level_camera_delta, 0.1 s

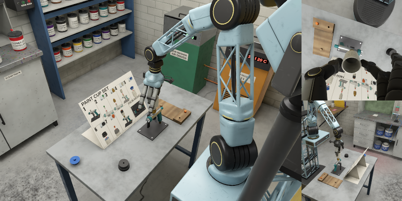R 33 807 1032, 0 100 0, -41 0 -91, 47, tips 0 -37 175, 30 115 165, 0 34 178, -30 114 165. Base. Camera 1064, 1 62 78, 100 -2 0

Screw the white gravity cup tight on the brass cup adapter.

R500499500500542500485t500515496i500492505m500477493r500492505 B500500500
